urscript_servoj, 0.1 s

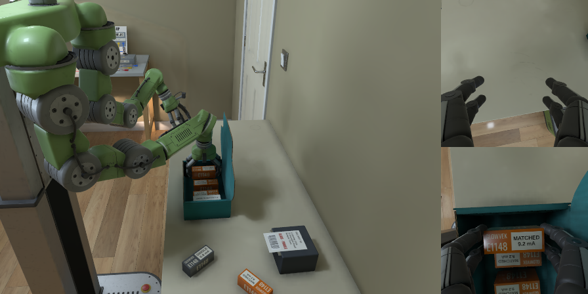R joints -44 3 57 38 43 -106 79, 424 199 863, 0 24 -97, 100 0 0, 89, tips 19 -54 147, 18 51 146, -18 52 147, -18 -53 146. L joints 70 -18 64 59 72 -122 59, 342 553 905, 49 -9 -86, -17 -99 0, 104, tips 18 61 147, 18 -60 147, -18 -60 146, -18 60 147. Torso joints 739. Base. Camera 379 -878 1604, 9 86 -50, 100 -9 2
servoj([-0.7760, 0.0468, 0.9989, 0.6546, 0.7553, -1.8504, 1.3729]) # right
rq_move(75) # right
set_thumb([0.019, -0.054, 0.147]) # right
set_index([0.018, 0.051, 0.146]) # right
set_middle([-0.018, 0.052, 0.147]) # right
set_ring([-0.018, -0.053, 0.146]) # right
servoj([1.2240, -0.3100, 1.1254, 1.0292, 1.2633, -2.1355, 1.0269]) # left
rq_move(44) # left
set_thumb([0.018, 0.061, 0.147]) # left
set_index([0.018, -0.060, 0.147]) # left
set_middle([-0.018, -0.060, 0.146]) # left
set_ring([-0.018, 0.060, 0.147]) # left
set_torso([0.739])
set_base([0.000, 0.000, 0.0000])

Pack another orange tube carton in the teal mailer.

servoj([-0.7758, 0.0544, 0.9596, 0.6520, 0.7320, -1.7997, 1.3435]) # right
rq_move(105) # right
set_thumb([0.018, -0.039, 0.147]) # right
set_index([0.018, 0.029, 0.145]) # right
set_middle([-0.018, 0.030, 0.146]) # right
set_ring([-0.018, -0.029, 0.145]) # right
rq_move(43) # left
set_index([0.018, -0.060, 0.146]) # left
set_ring([-0.018, 0.061, 0.147]) # left
set_base([0.000, 0.000, 0.0001])
